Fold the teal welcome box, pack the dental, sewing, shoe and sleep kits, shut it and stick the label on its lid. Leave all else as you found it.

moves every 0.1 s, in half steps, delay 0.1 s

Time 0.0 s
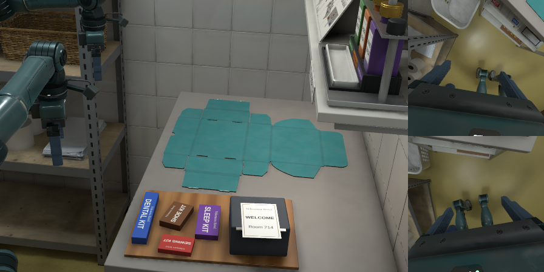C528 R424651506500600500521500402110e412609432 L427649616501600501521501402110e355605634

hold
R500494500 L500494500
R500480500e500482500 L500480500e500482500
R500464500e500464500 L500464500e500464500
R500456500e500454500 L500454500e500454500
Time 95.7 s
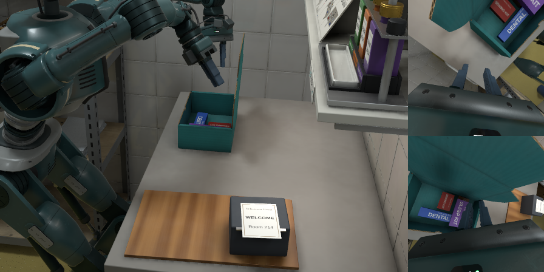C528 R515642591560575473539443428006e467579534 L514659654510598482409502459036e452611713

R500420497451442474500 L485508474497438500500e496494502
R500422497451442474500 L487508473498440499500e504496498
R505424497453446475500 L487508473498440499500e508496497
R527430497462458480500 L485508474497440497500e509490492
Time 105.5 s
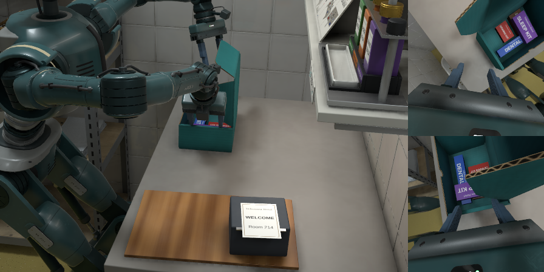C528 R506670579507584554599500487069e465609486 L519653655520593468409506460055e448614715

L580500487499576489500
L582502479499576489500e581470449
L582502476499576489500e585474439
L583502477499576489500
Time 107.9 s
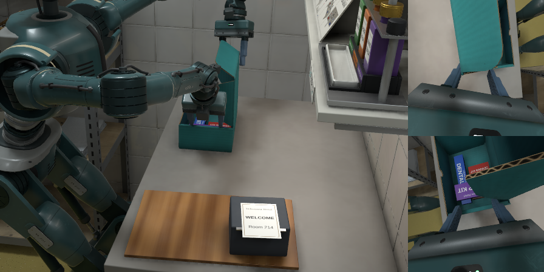C528 R506670579507584554599500488069e465608486 L524645630498591459412518545055e469604699

L459506504
L459518504
L462528504
L466532502e479508519
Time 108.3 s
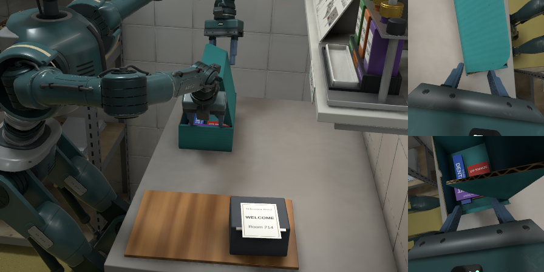C528 R506670580507584554599500488069e466609486 L516648631499591459412519544055e464606704

L469536502
L473538503
L476540503
L482540503
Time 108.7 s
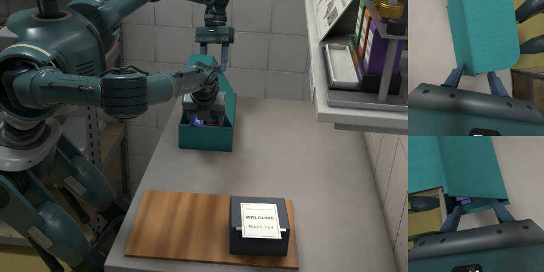C528 R506670580507584554599500488069e466609486 L511654631499591459412519544055e460609708

L485538503
L490536502
L494528500
hold
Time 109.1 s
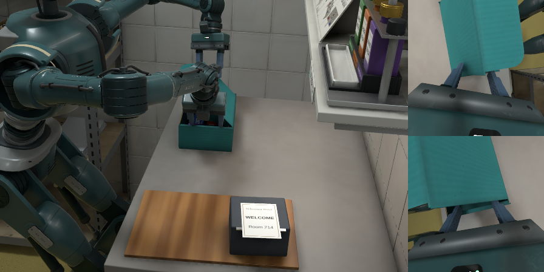C528 R506670580507584554599500488069e466609486 L509658631499591458413519544055e459611709

L499512502
hold
hold
R496500478492502506500
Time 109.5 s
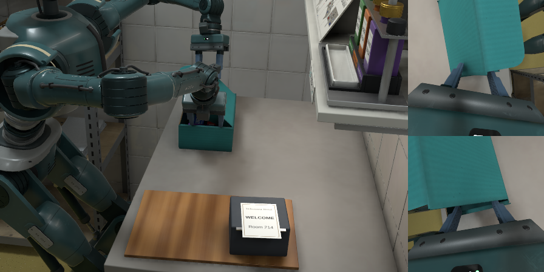C528 R506670579507584554599500488070e466609486 L509658631499591459413519545055e459611709

R490468460486502507500
R485436456480500504500
R480416465475498502503e479432506
R475418481470498501503e484424521
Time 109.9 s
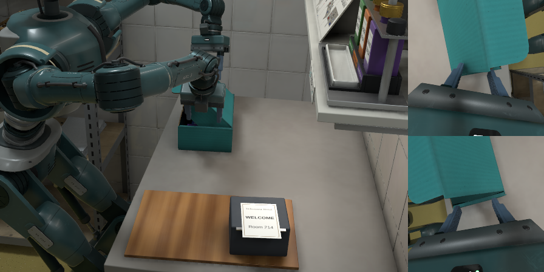C528 R503657571504591540599501488073e462600485 L509659631498591459412518545055e459611709

R470418495470498501500e490426533
R465420510472496502500e495432546
R466428518473496503500e497438553
R478458516483498501500
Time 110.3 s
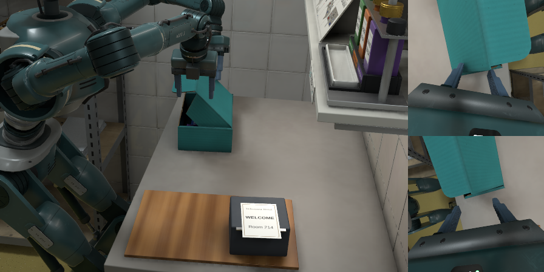C528 R496641573502598521600500491073e460586493 L509659631498591459412518545055e459611709

R492484506494500500500
hold
hold
R489494522486496501500
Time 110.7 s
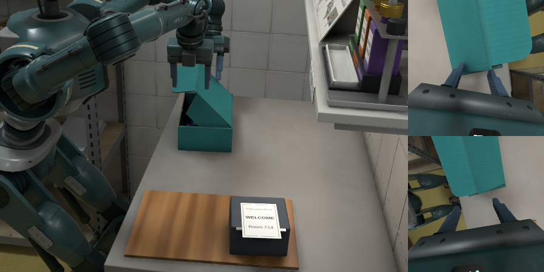C528 R495640574502598520600500491073e460584495 L509659631498591459412518545055e459611709

R476486546475492502500
R480490572477492502500
R492500583e521484592
R501512588497500500500
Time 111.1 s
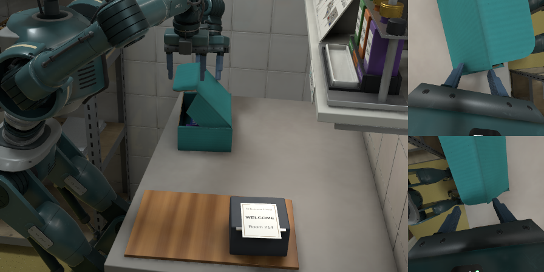C528 R492639589500600507600500495073e464579513 L509659632498591459412518545055e459611709

R503518588
R505532583
R505546573e518520568
R505550544e513518543
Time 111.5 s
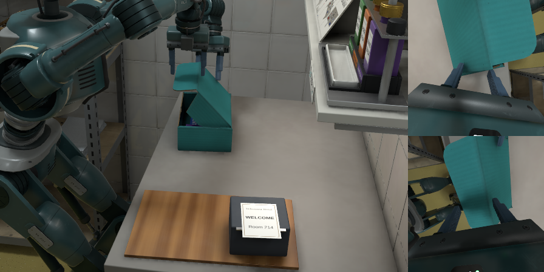C528 R493645604500600506600500495073e469582529 L509659632498591459412518545055e459611709

R505546515e510516516 L500500503
R506530500 L503496515
L510494528500498500500
L544498525502488507500
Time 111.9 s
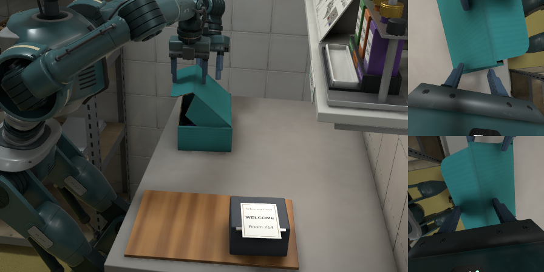C528 R494651606501600507600500494073e470584532 L511659635498591459412517544055e458612710

L580506514504476514500e544478467
L601512500504470517500
L601514490505468515500
L585524463505468515500
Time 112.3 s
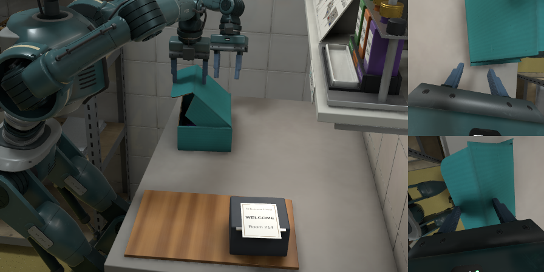C528 R494651606500600507600500494073e470584531 L528661636495592461404506527055e470608700

L568530434505468515500
L549538418504472514500e564498423
L536544415504478511500e553502427
L518554415502488504500e542512439
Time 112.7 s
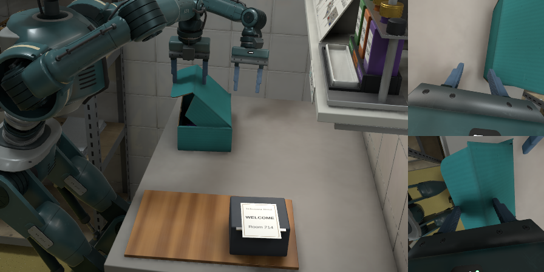C528 R494651606500600507600500494073e470584531 L539668620493593463400495507055e483608685

L501558419e531516452
L488542450500498500500e514510478
R503504500 L483520483e502508501
R514518499500500494500 L487504499e495500509
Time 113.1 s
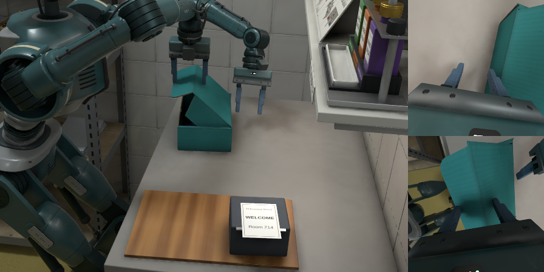C528 R494651606501600507600500494073e470584531 L538677609493593463400495505055e487611679

R528536498499500489500
R531544498499500483500
R530544499500500482500
R527540499499500480500
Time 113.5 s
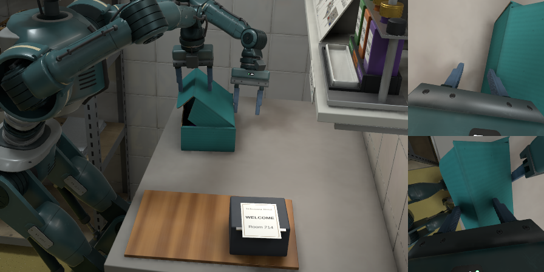C528 R500660605512599506599488494073e471586532 L538677609493593463400495505054e487610679

R528538498499500480500 L500502500
R523532498499500483500
R515526497499500489500e498496509
R503518500
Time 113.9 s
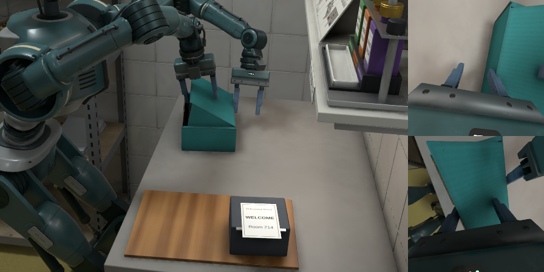C528 R503665605521597506598479495074e471586534 L538677609494593463400495505054e487610679

R490514499500500503516
R476516500501500514500
R467518501502500525500 L502500501
R470518501502500534500 L509498514
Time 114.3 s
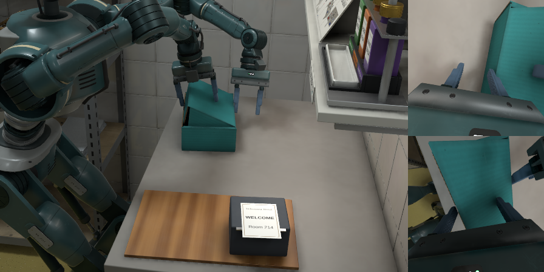C528 R500667605515599506599486495090e472588534 L538677609493593463400495505055e487610679

R480516501501500535500 L520494523
R486520501501500533500 L516494519
R490522502502500528500
R494520500503500518500e510526504
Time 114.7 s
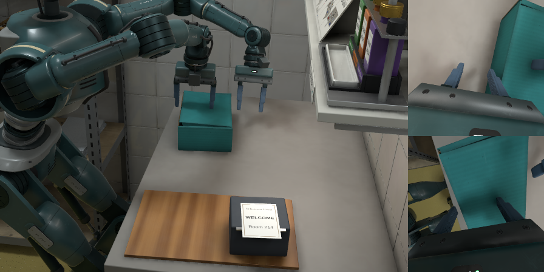C528 R497671605494600507600507495090e476596533 L540676613493593463400495505055e487611679

R496518502501500508500
hold
hold
hold
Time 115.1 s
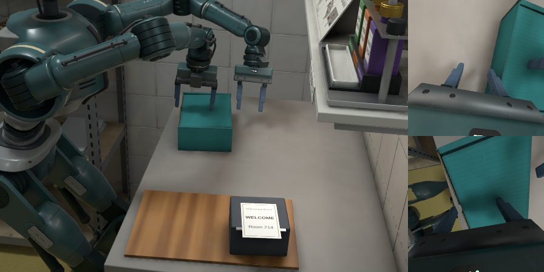C528 R497671605494600507600507494089e476596534 L540676613493593463400495505055e487611679

hold
hold
hold
L504502501
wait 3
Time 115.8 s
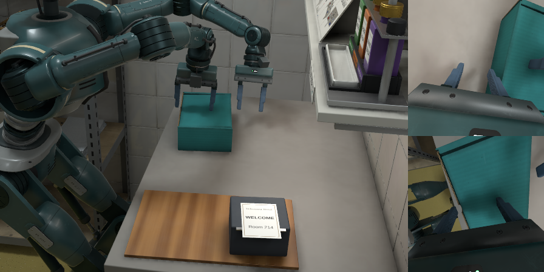C528 R497671605494600507600507494089e476596534 L540676613493593463400495505055e487611679

R494514500 L502498501
R494502500e506500500 L502486501e499484502
R496484499e506484500 L502470501e499468502
R497462500e504470498 L500454500e499458502
R497452500e503462497 L498452499e500458500
